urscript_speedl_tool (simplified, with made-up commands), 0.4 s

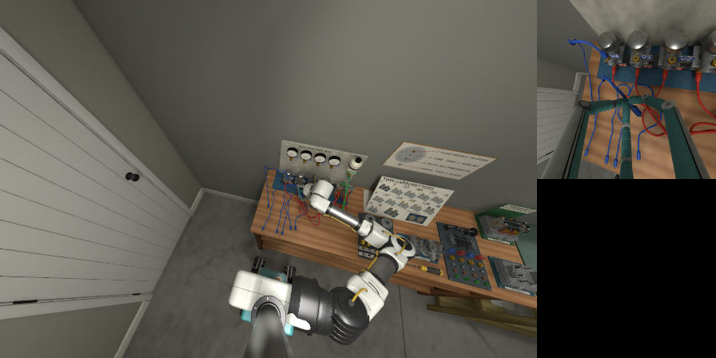R 191 1008 502, -21 89 40, 74 41 -53, 0, tips 0 -4 199, 9 5 200, -5 2 200. Base. Camera 1183, 0 86 51, 100 0 0

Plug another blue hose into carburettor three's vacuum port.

speedl(in_tool([0.104, -0.047, 0.007, 0.94, 0.57, 0.00]), a=5)
rq_move(195)
set_thumb([0.000, 0.000, 0.000])
set_index([0.000, 0.000, 0.000])
set_middle([0.000, 0.000, 0.000])
set_base([0.000, 0.000, 0.000])
